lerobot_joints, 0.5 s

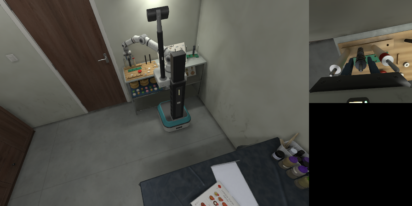R joints -41 62 53 0 64 47, 603 475 960, 0 0 -100, -10 -100 0, 42. Torso joints 589. Base. Camera -1321 483 2014, 66 -10 -74, -26 -96 -11
{"j1.pos": -41.2, "j2.pos": 62.5, "j3.pos": 53.2, "j4.pos": -0.2, "j5.pos": 64.4, "j6.pos": 46.9, "grip.pos": 39, "t1.pos": 588.6, "forward.pos": 0.0, "left.pos": 0.0, "turn_left.pos": 0.0}

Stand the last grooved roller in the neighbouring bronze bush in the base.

{"j1.pos": -41.2, "j2.pos": 62.5, "j3.pos": 53.3, "j4.pos": -0.2, "j5.pos": 64.5, "j6.pos": 46.8, "grip.pos": 0, "t1.pos": 588.6, "forward.pos": 0.0, "left.pos": 0.0, "turn_left.pos": 0.0}
